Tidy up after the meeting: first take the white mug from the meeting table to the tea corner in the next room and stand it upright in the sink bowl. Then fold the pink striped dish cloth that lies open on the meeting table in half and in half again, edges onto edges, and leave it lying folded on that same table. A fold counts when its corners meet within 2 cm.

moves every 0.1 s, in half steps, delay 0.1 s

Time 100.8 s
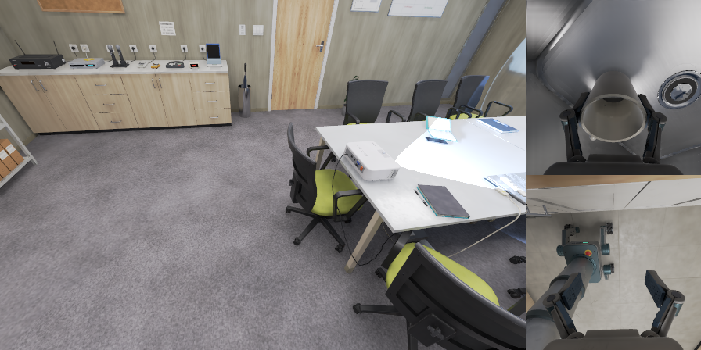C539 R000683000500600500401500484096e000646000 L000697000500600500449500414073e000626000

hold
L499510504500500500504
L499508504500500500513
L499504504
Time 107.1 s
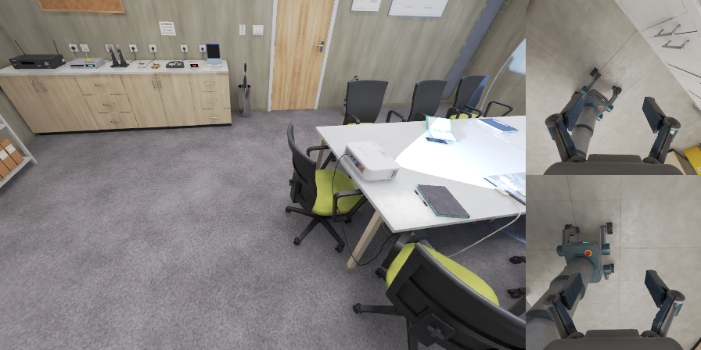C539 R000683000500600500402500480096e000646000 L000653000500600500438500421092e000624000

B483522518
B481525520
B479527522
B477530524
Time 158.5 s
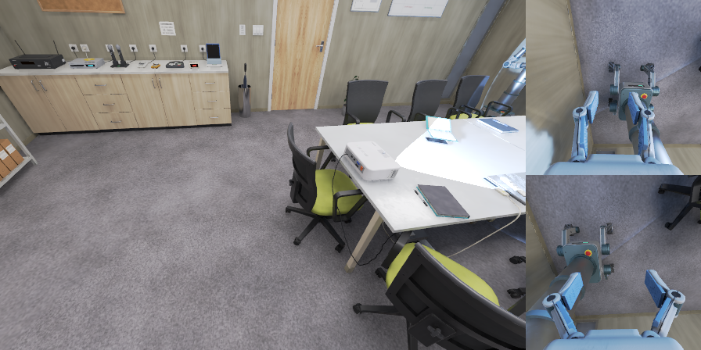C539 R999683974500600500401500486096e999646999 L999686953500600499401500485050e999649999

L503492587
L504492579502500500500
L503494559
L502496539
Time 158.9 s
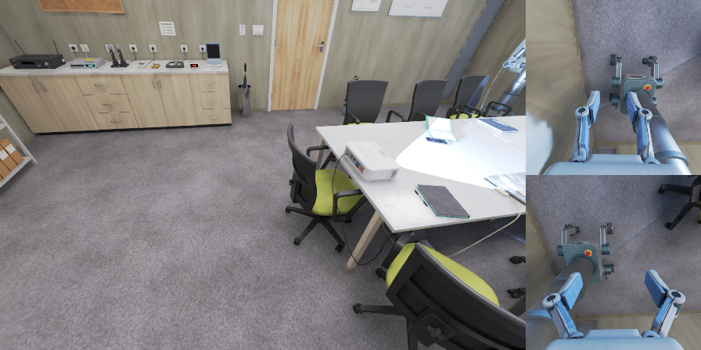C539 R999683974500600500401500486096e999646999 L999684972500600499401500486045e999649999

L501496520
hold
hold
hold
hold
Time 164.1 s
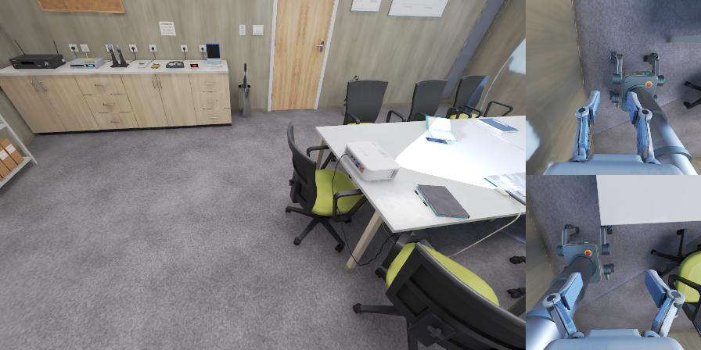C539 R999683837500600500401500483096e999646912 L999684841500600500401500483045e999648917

B574500500
B575500500
B575500500
B576500500
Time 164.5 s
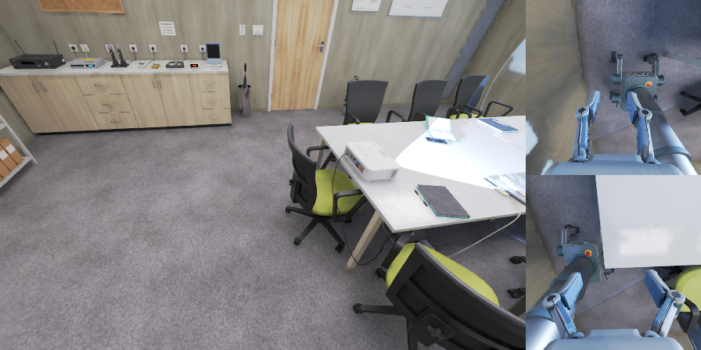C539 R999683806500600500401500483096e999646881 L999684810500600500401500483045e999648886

B576500499
B576500499
B575500500
B574500500
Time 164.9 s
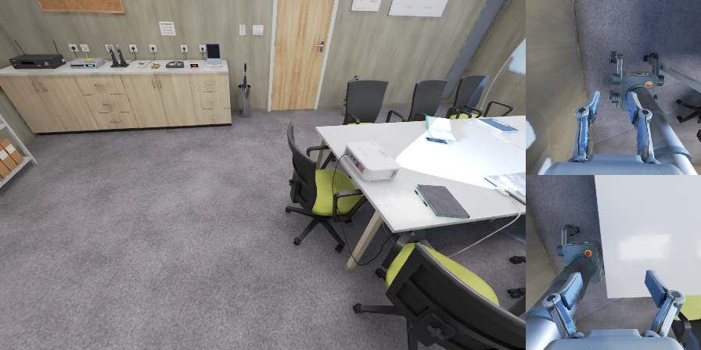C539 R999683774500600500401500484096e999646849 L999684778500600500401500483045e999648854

B572500500
B571500499
B569500499
B567500500
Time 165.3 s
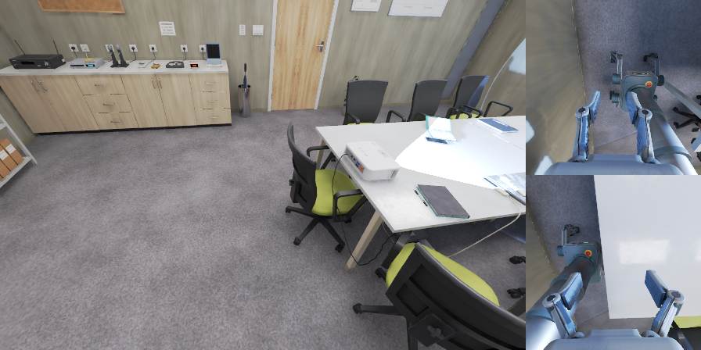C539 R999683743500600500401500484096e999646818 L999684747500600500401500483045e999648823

B565500500
B562500500
B558500500
B555500500
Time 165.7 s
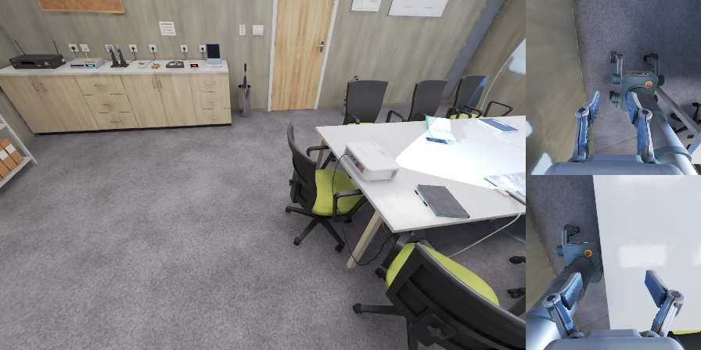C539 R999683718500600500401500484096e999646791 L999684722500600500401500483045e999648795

B552500500
B548500500
B543500499
B539500499
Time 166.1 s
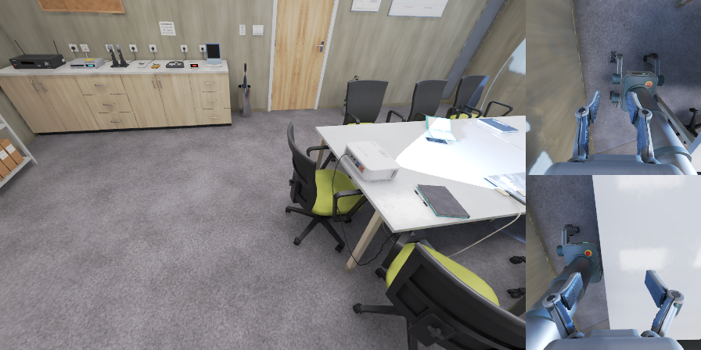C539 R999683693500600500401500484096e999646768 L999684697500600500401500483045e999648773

B535500500
B531500500
B526500500
B521500500
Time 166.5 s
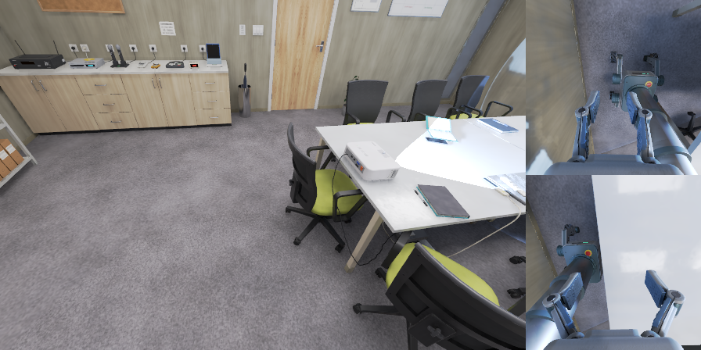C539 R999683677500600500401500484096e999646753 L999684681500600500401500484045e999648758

B516500500
B511500500
B506500500
B503500500
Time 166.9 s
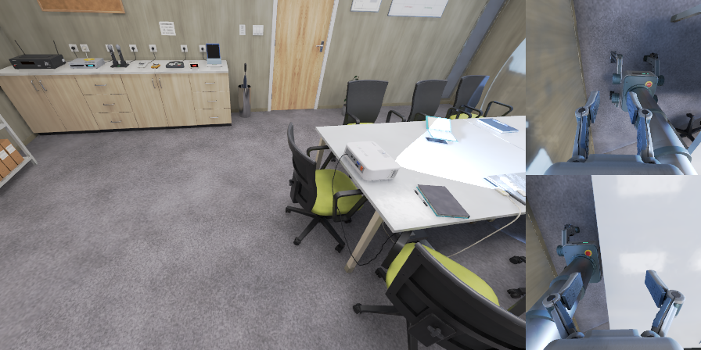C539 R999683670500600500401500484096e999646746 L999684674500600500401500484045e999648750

B504500500
B508500500
B514500500
B519500500
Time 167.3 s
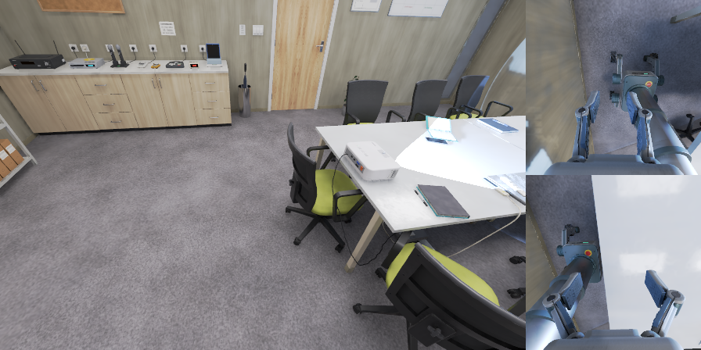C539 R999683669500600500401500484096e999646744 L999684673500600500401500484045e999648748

B524500500
B529500500
B534500500
B539500500
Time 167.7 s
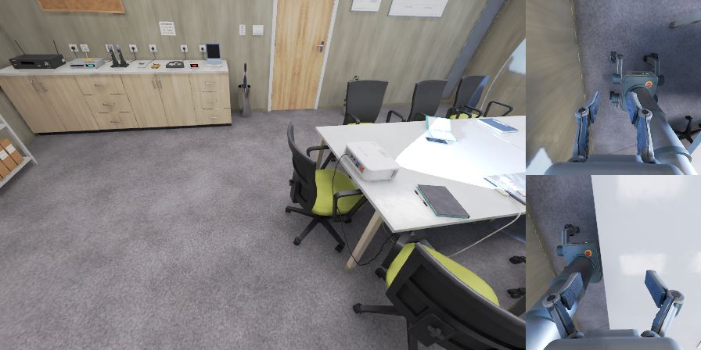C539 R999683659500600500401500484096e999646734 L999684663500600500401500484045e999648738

B543500500
B547500500
B551500500
B554500500
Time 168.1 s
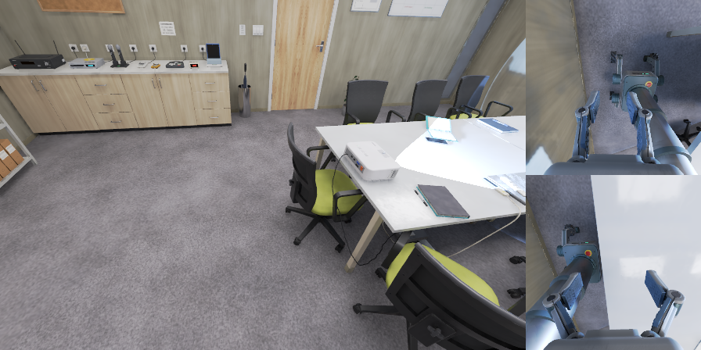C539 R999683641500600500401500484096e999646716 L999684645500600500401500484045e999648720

B558500500
B561500500
B564500500
B566500500
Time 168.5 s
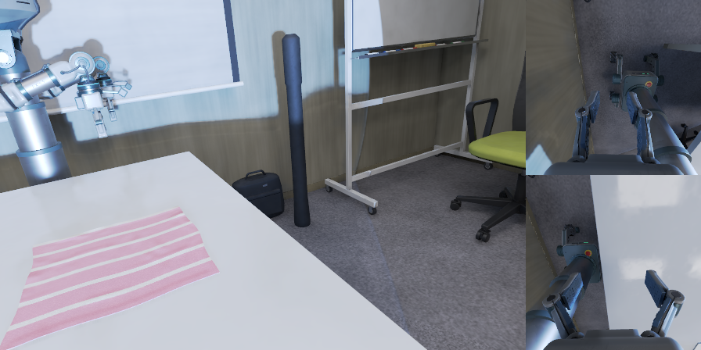C521 R365548511500600500545500411096e299511472 L330549611500600500545500411045e263513572

B570500500
B571500501
B573500501
B574500500
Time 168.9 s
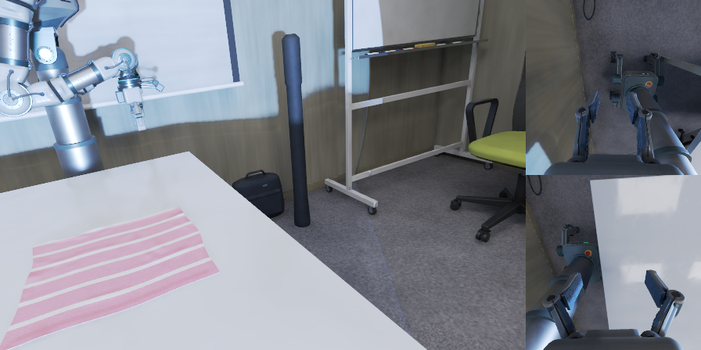C521 R392548524500600500545500411096e325511485 L357549624500600500545500411045e289513585

B575500500
B575500500
B576500500
B576500500
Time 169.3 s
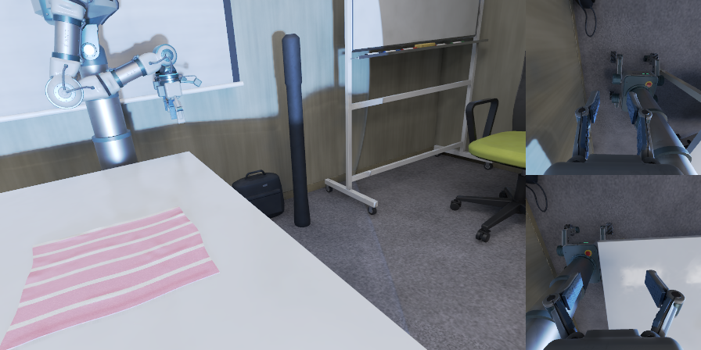C521 R421548539500600500545500411096e354511499 L385549639500600500545500411045e318513600

B576500500
B575500500
B573500500
B571500500
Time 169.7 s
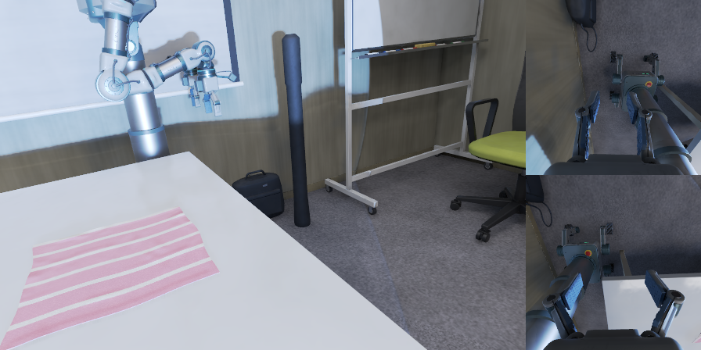C521 R446548552500600500545500411096e383511514 L411549652500600500545500411045e347513614

B571500500
B568500500
B566500500
B563500500
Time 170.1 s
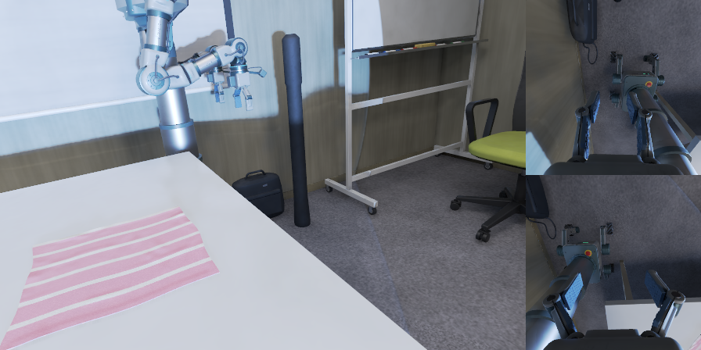C521 R477548568500600500545500411096e410511528 L442549667500600500545500411045e374513628

B561500500
B557500500
B553500500
B549500500
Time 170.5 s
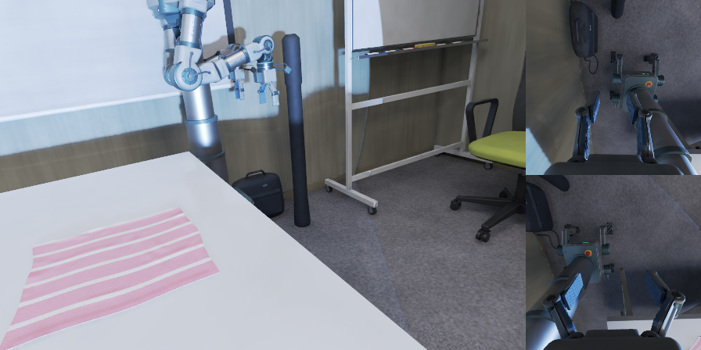C521 R501548579500600500545500411096e433511540 L465549679500600500545500411045e398513640

B546500500
B542500500
B537500501
B532500501
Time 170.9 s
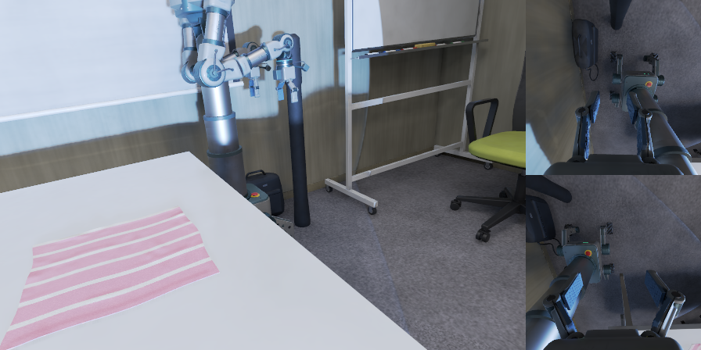C521 R518548588500600500545500411096e451511549 L483549688500600500545500411045e415513649

B527500500
B523500500
B518500500
B513500500
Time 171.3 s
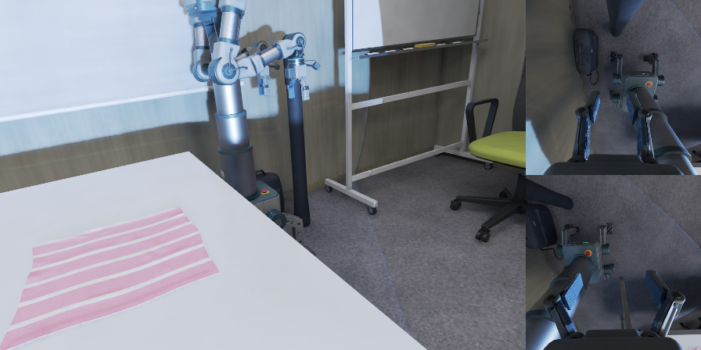C521 R529548594500600500545500411096e462511554 L494549694500600500545500411045e426513655

B508500500
B504499499
B503496497
B507489492
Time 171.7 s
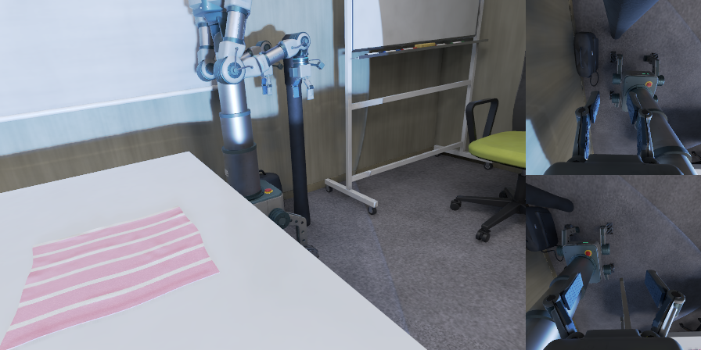C521 R533548596500600500545500411096e466511556 L497549696500600500545500411045e430513656

B513481486
B519473481
B524465476
B529459471
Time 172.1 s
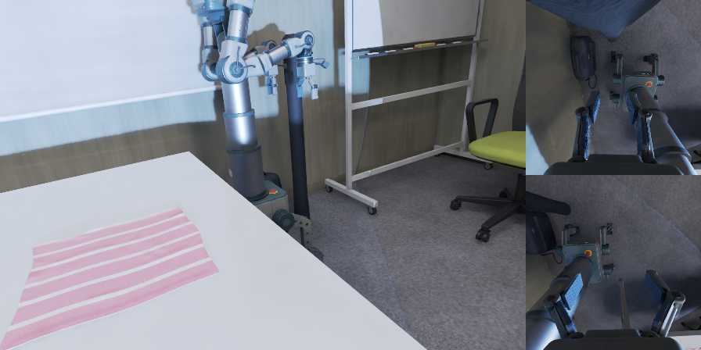C521 R539547590501600500542499409096e471511551 L507549691500600500542500409045e439513653

B532454467
B534451465
B537447462
B539445460
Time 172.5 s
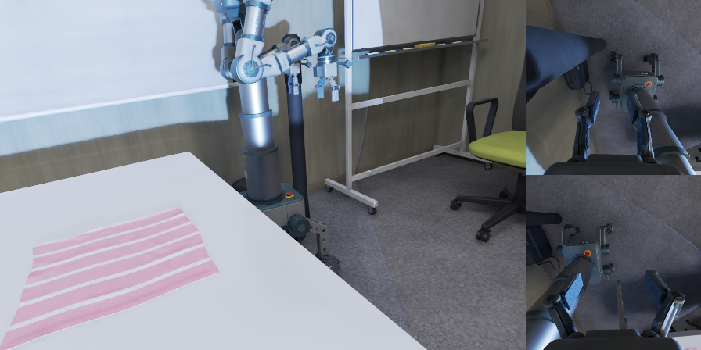C521 R554548573500600500534500406096e485511539 L531549676500600500534500406045e463513643

B539443459
B539442459
B539443459
B538445460
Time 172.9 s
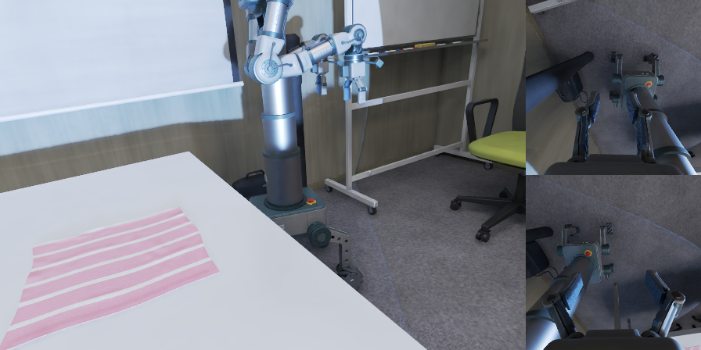C521 R575548544500600500521500402096e500511522 L566549649500600500521500402045e491513628

B536448462
B534451465
B530456469
B526462473
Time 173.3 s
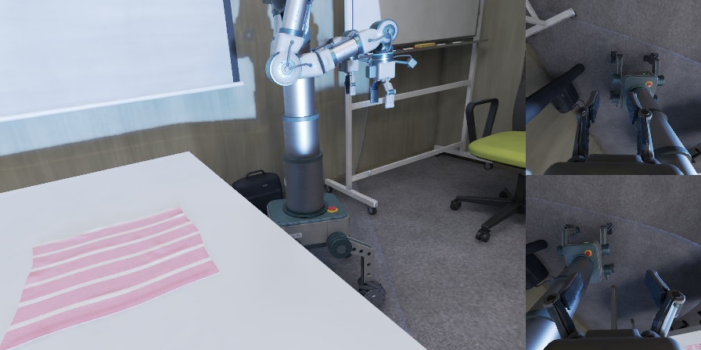C521 R590548517500600500510500400096e513511504 L593549623500600501510501401045e515513611

B522470478
B517477483
B512484488
B506491493
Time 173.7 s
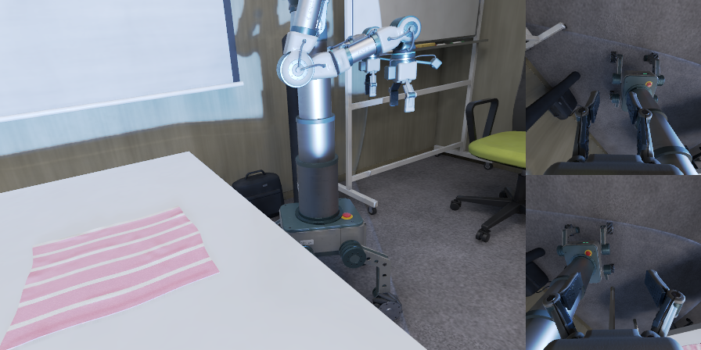C521 R597548499500600501503501400096e519511493 L607549605500600501503501400045e529513599

hold
B501500497
B503501492
B505501487
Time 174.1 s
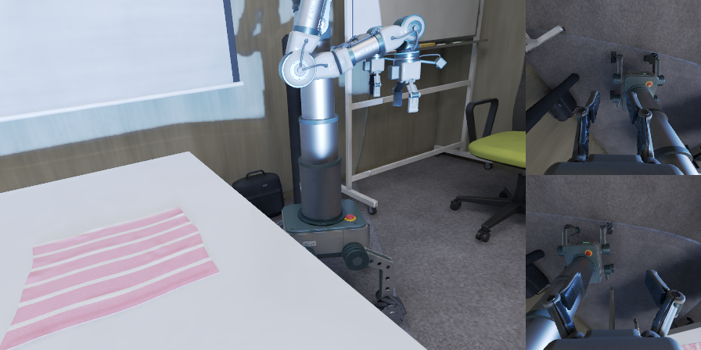C521 R598548497500600500502500400096e520511491 L609549602500600501502501400045e532513597

B507501483
B508501479
B510502475
B511502470
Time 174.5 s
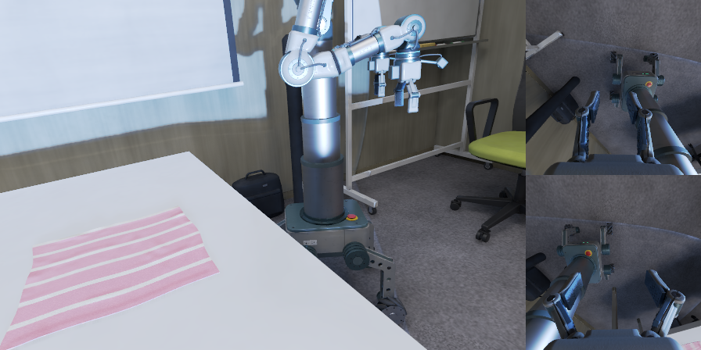C521 R598548495500600500497500400096e520511492 L615549600500600500497500400045e537513598

B513503466
B515503462
B516503458
B517503455
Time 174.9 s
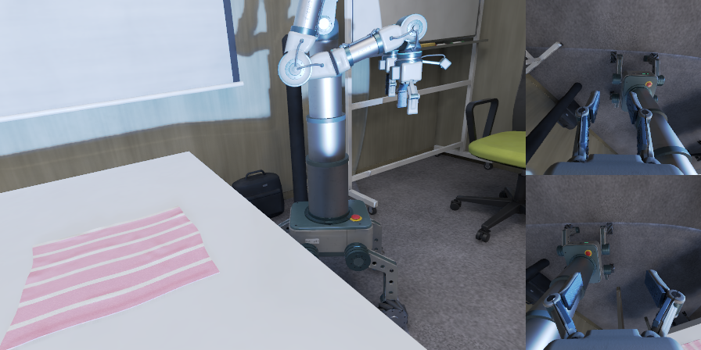C521 R597548491500600500487500401096e520511496 L624549593500600500487500401045e547513599

B519504451
B521504447
B522503444
B523503440
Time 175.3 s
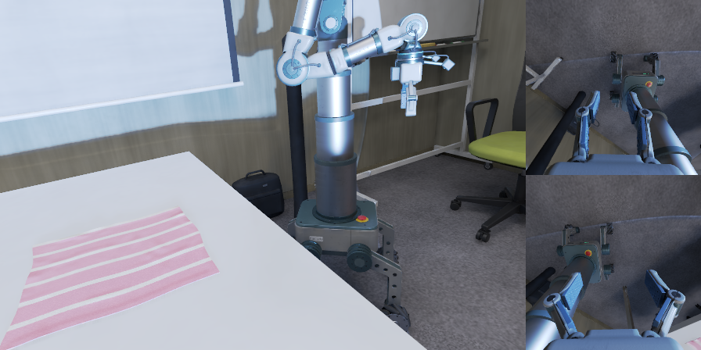C521 R596548485500600500472500404096e520511501 L637549582500600500473500404045e561513599

B524504437
B525504434
B526504432
B528504428
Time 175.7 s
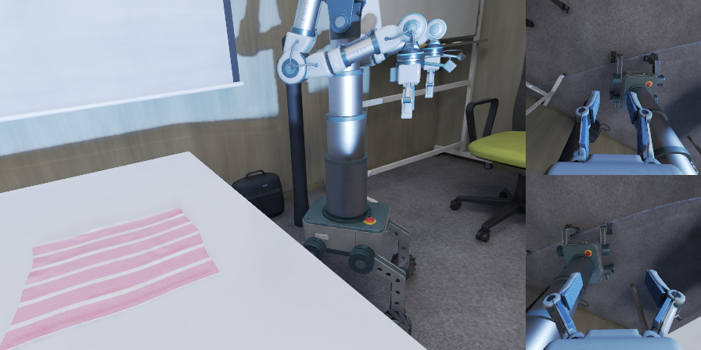C521 R593548478500600500455500411096e521511508 L652549566500600500455500411045e580513596

B529505426
B529505424
B530504422
B531504419
